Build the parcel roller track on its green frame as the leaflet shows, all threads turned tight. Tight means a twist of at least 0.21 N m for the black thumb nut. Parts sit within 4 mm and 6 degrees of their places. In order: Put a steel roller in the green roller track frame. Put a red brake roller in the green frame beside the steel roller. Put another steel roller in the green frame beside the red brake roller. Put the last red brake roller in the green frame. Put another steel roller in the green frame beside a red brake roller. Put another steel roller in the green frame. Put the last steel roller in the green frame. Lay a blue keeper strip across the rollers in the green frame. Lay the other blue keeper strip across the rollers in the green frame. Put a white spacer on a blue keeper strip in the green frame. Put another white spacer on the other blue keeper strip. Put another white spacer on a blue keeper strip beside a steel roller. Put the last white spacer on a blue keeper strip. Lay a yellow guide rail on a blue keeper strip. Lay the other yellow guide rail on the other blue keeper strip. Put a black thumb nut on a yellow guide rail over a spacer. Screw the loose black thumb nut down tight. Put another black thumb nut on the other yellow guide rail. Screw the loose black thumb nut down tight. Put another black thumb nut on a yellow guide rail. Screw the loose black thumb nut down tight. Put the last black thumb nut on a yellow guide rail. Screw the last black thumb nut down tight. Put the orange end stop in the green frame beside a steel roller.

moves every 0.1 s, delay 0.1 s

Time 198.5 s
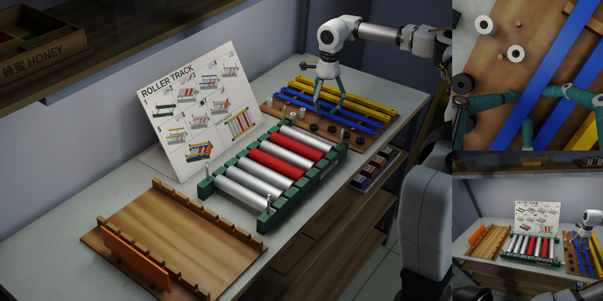C537 R580745620500600500564501577037t500483701i525514700m475514700e654662568

R500469498e499490500
R500453498e498485500
R496443494501503500500e497483500
R489439488500507500500e493483500
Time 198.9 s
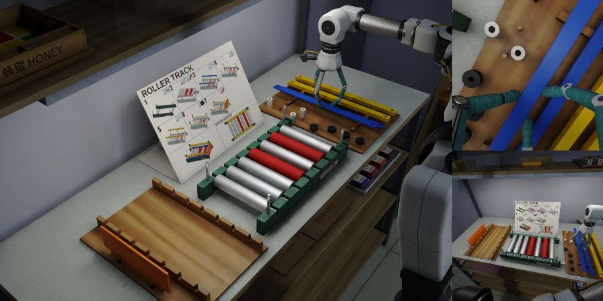C537 R580735620499600500564501577037t500483701i525514700m475514700e654659568

R480445478500514500500e488483501
R470455469500521500500e483484502
R461468460500527499500e478486502
R454480454500532499500
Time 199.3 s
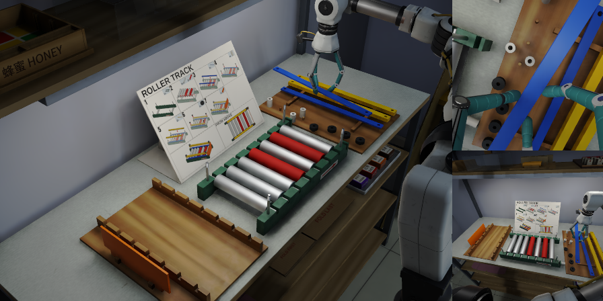C537 R573717613499600500576501565037t500483701i525514700m475514700e652653568

R449487451500535500500
R447491448500537500500
R446492446500538500500
R445493445499538500500e458489500
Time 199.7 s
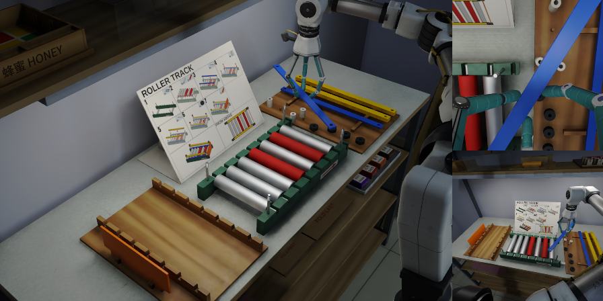C537 R556713597500600501596500529037t500483701i525514700m475514700e642649569

R445493446499538500500e456490497
R446492446500538501500e454488497
R446492446500538501500
R448493448500537501500
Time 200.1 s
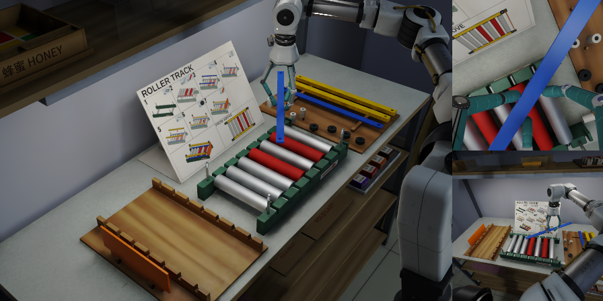C537 R537711579500600500599500486037t500483701i525514700m475514700e627645569

R452494452500535500500
R458495458500531500500
R465502464500525500500
R473512471500520501500
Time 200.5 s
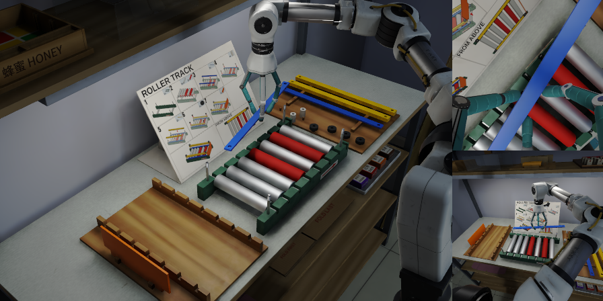C537 R520710564501600500586500449037t500483701i525514700m475514700e611642566

R481520480500514501500
R489522489
R496518495
R499510497
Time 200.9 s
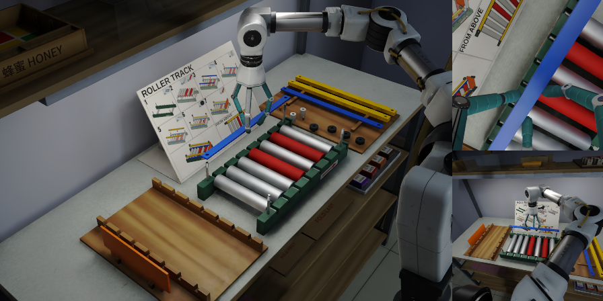C537 R514716558500600500577500436037t500483701i525514700m475514700e603644564

hold
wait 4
R501499499
hold
hold
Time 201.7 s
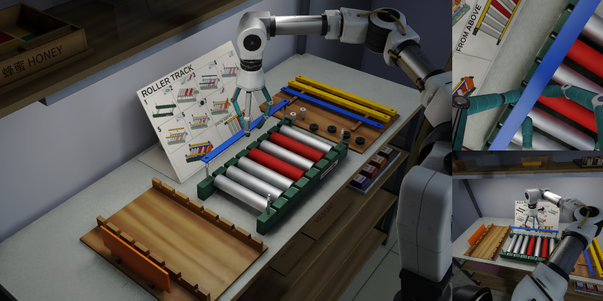C537 R514718558500600500577500436037t500483701i525514700m475514700e603645564

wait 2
R500502498
R500506497
R500509497
R500510498
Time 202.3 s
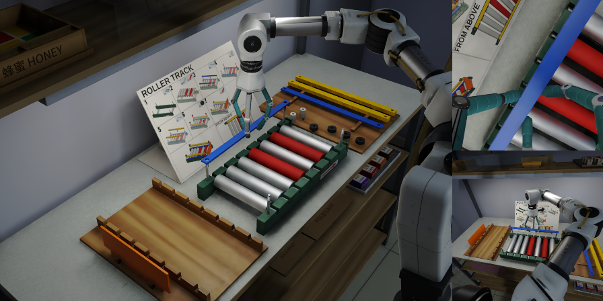C537 R514720558500600500577500436037t500483701i525514700m475514700e603646564

hold
R501503499
hold
hold
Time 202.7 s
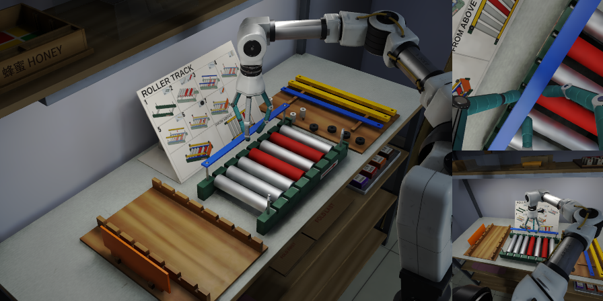C537 R514722558500600500577500436037t500483701i525514700m475514700e603647565

hold
R500507498
R500516498
R500525498e498509501
R500529498e498510501
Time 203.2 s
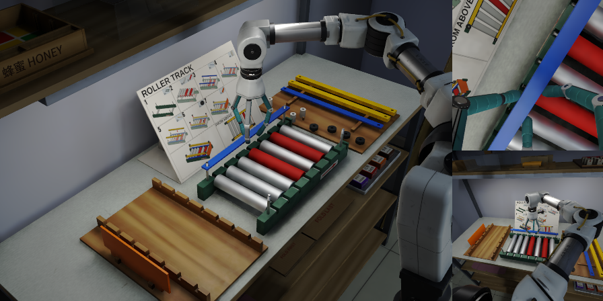C537 R514725558500600500577500436037t500483701i525514700m475514700e603648565

R500527498e498511501
R500523498
R500515499
hold
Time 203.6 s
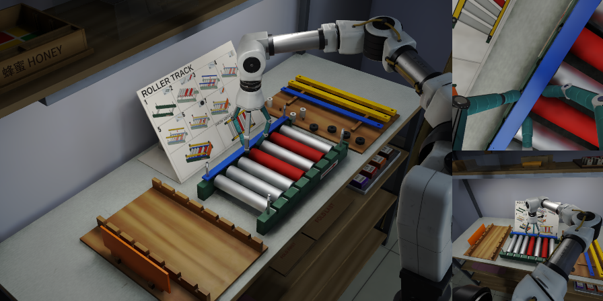C537 R514735558500600500577500436037t500483701i525514700m475514700e602651565

hold
hold
Rt500498499i503502500m497502500
hold
Ri503502500m497502500
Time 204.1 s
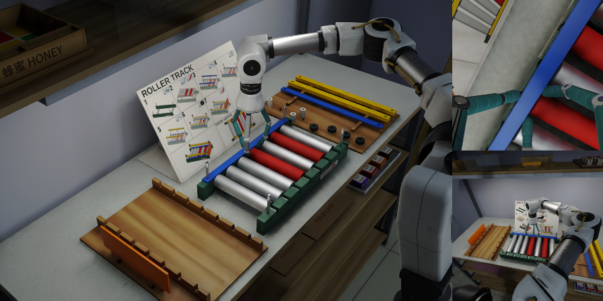C537 R514736558500600500577500436039t500482701i526515700m474514700e602652565

Rt500496500i503501500m497501500
Rt500497500i502501500m498501500
Ri502501500m498501500
hold
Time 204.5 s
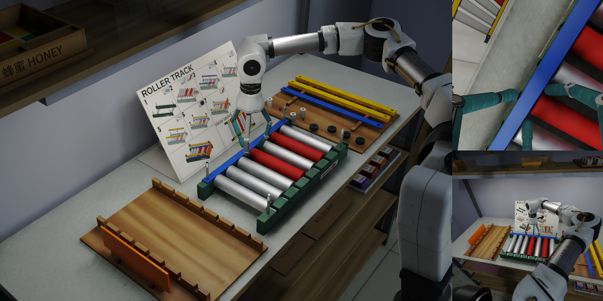C537 R514736558500600500577500436048t500478700i530517700m470517700e602652565

Rm499501500
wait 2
R501490498
R502481499
R506476500
R511478503501499500500
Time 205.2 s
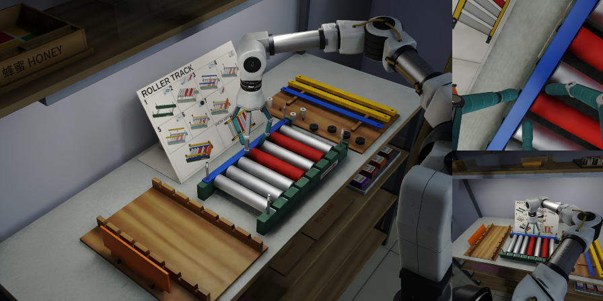C537 R514733558500600500577500436049t500478700i530517700m469517700e603651565

R522483510500497500500
R533485517500495500500
R547484525500492500500
R557482531500489500500
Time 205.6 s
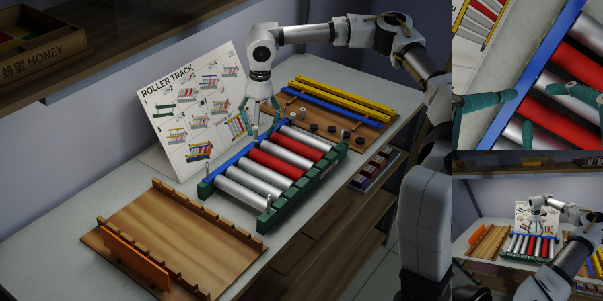C537 R522727562499600501579501439049t500478700i530517700m469517700e610649567

R562482537500486500500
R564484540500483500500
R563489544500478499500e559504502
R560494548500472499500e554505499
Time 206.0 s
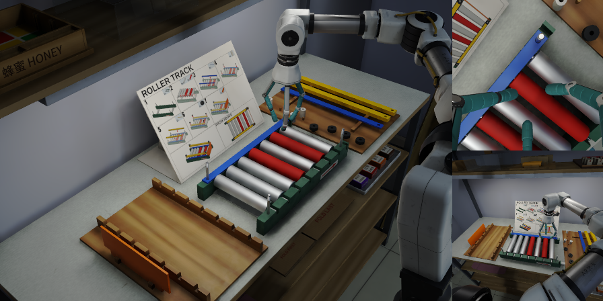C537 R543722574499600500589501454049t500478700i530517700m469517700e630649570

R556501553501466499500
R552507556501461499500
R549512559501456499500
R546515561500453499500
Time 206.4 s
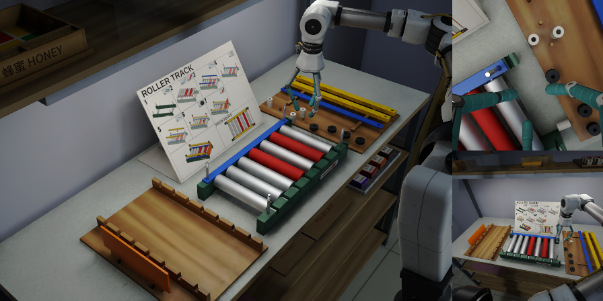C537 R562723592499600500600501491049t500478700i530517700m469517700e647651569

R544517562500452499500
R543518561501452500500
R540517556501455500500
R536515549501460500500e503507500
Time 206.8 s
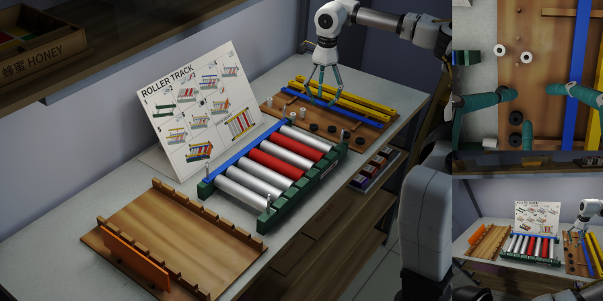C537 R577729613499600499590501544049t500478700i530517700m469517700e654656568

R529512539501468500500e498503501
R521510530501475500500
R514511519501484500500
R509514511
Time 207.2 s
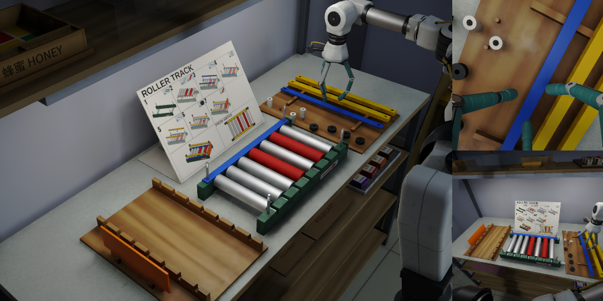C537 R586733627499600499568501574049t500478700i530517700m469517700e655657568

R504511505
hold
hold
hold
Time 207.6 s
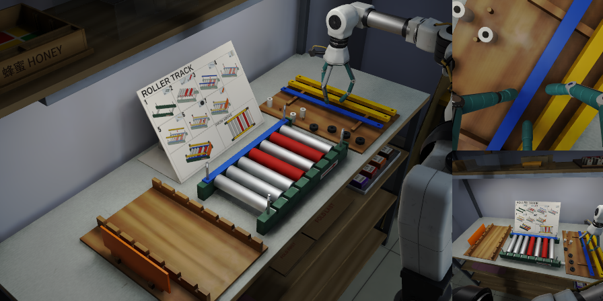C537 R588737629500600500564501577049t500478700i530517700m469517700e654659568

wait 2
R500506498
R501514498501499500500
R501520498
R501519498
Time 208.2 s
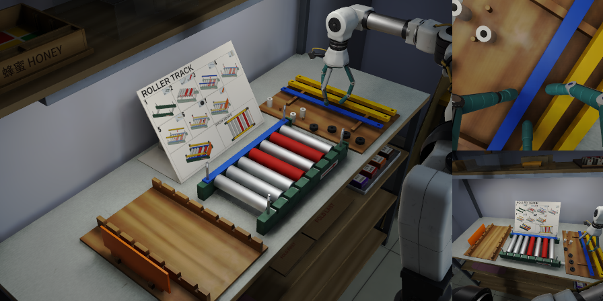C537 R588740629500600500564500577049t500478700i530517700m469517700e654659568

R500512498500500500500
hold
hold
hold
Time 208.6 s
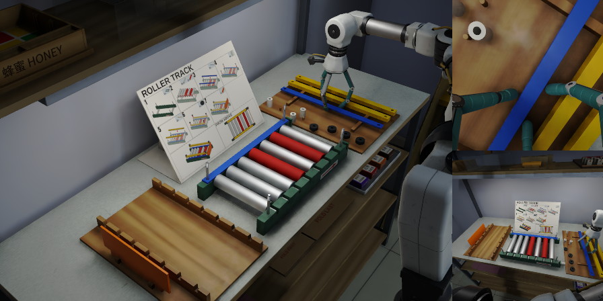C537 R588745629500600500564500577049t500478700i530517700m469517700e654661568

hold
Rt500502501i496498500m504498500
hold
Rt500503500i496498500m504498500
Rt500504500i497499500m503498500
Rt500504500
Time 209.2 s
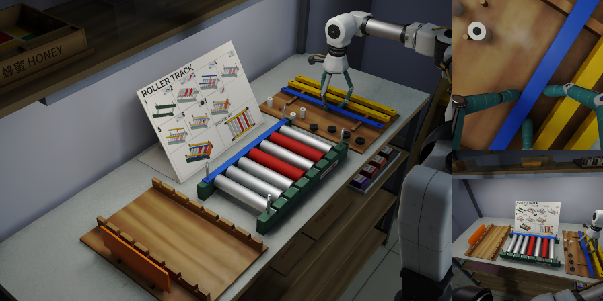C537 R588745629500600500564500577042t500480701i527515700m473516700e654661568

Rt500504500
Rt500505498m502499499
Rt500505498i499498499
Rt500505498i500497499
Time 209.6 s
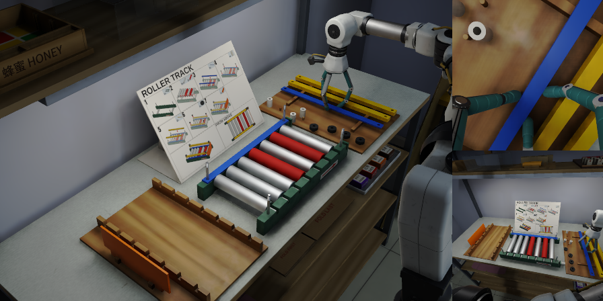C537 R588745629500600500564500577038t500484700i525516700m475516700e654661568

Ri500496499m501497499
Rm501495499
Rt500504499i498496499m502495499
hold
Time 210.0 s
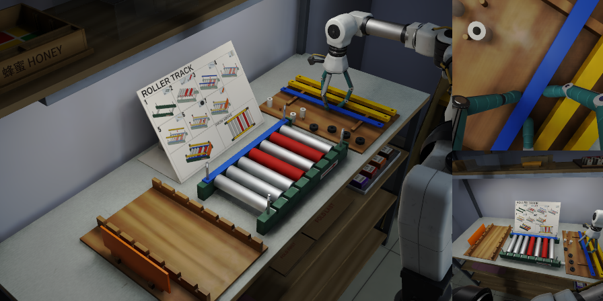C537 R588745629500600500564500577038t500484700i526515699m475515699e654661568

hold
hold
hold
R500498497
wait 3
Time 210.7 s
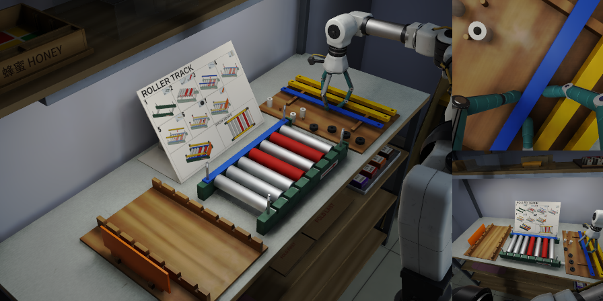C537 R588745629500600500564500577037t500483700i525515699m475515699e655661568

R500487499
R500475498
R500457498
R499445494500499500500
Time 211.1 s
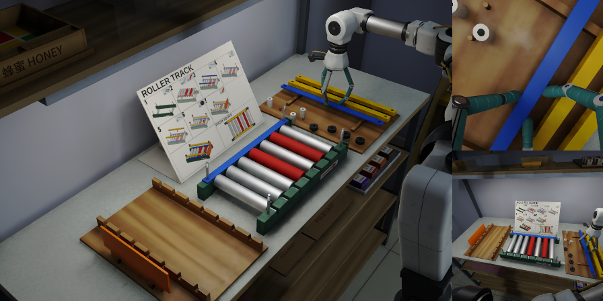C537 R588740629500600500564500577037t500483700i525515699m475515699e655660568

R496438486500495499500
R493440475500490499500
R489451460500483499500
R485465448500478500500
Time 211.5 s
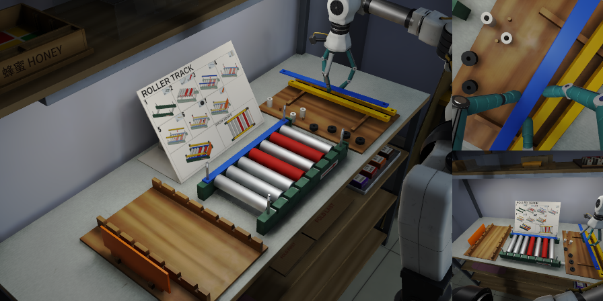C537 R587723626500600500560500580037t500483700i525515699m475515699e656655567

R481478437500474500500
R479487430499471500500
R477491425499469499500
R477493423499468499500
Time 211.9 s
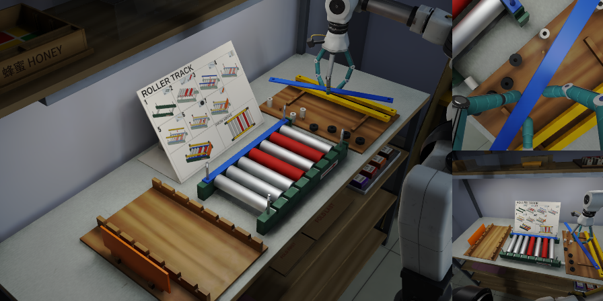C537 R580714604500600501531499595037t500483700i525515699m475515699e660654566

R477493422499468500500
R477493423499467500500
R477493423499467500500
R476493423499467500500
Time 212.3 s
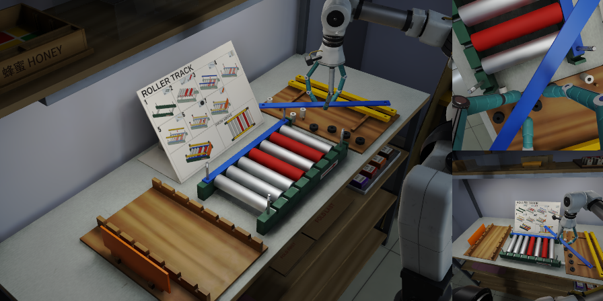C537 R572712578500600501494499600037t500483700i525515699m475515699e659654566

R476494423499468500500
R477494423499468500500
R478494424499468500500
R478493426499469500500
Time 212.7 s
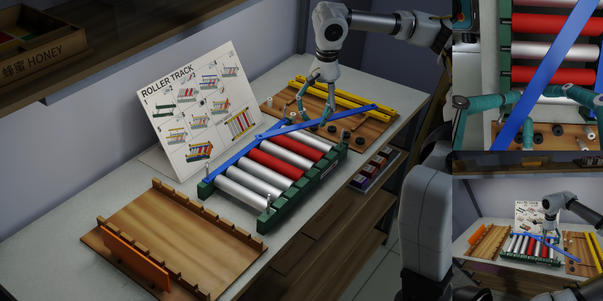C537 R563710553500600501457499590037t500483700i525515699m475515699e651652568

R480495433499472500500
R483498442499476500500
R487507453499481500500
R490516464499485500500
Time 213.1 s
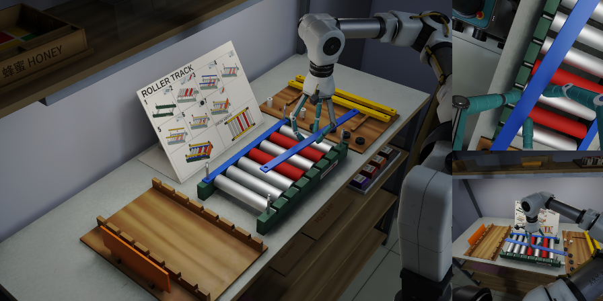C537 R556709532500600500431500572037t500483700i525515699m475515699e636650570

R493522477
R497522487500495500500e499484498
R499515494
hold
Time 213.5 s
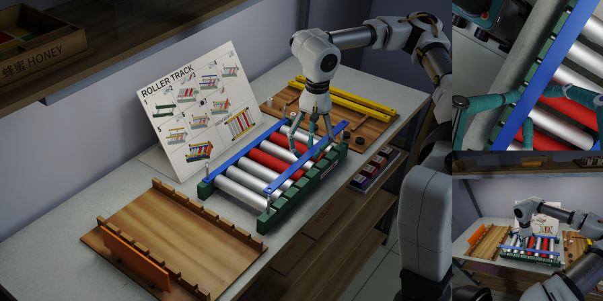C537 R554717524500600500423500564037t500483700i525515699m475515699e629650570

hold
hold
hold
hold
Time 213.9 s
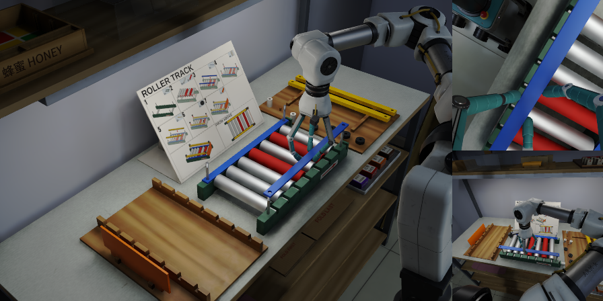C537 R554718524500600500423500564037t500483700i525515699m475515699e630646569

R500502500
R500505502500501501500
R501507502
R501507501
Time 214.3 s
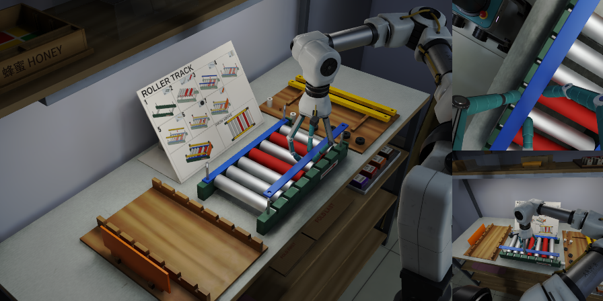C537 R554719525500600500423500564037t500483700i525515699m475515699e630646569

R501507499
R500507498
R500505498
hold
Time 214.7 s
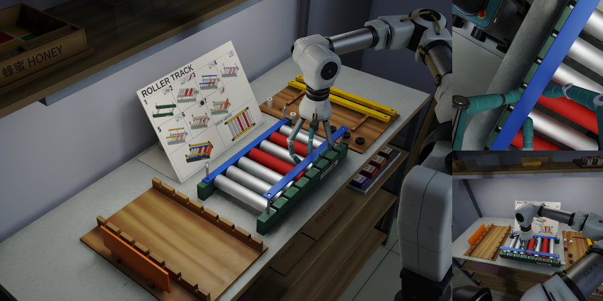C537 R554722525499600500424500565037t500483700i525515699m475515699e631648569

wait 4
R500499499
hold
hold
R500508499
R500517498
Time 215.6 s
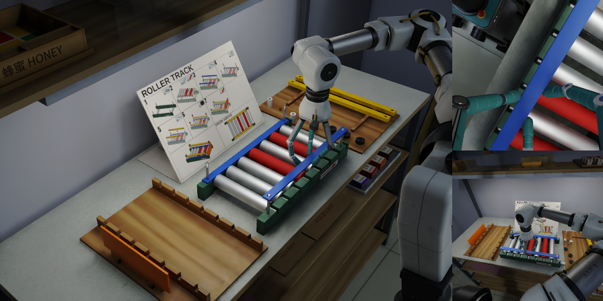C537 R554722525499600500424499565037t500483700i525515699m475515699e631648569

R500526498
R500529498499500499500
R500528499
R500524499e500510501
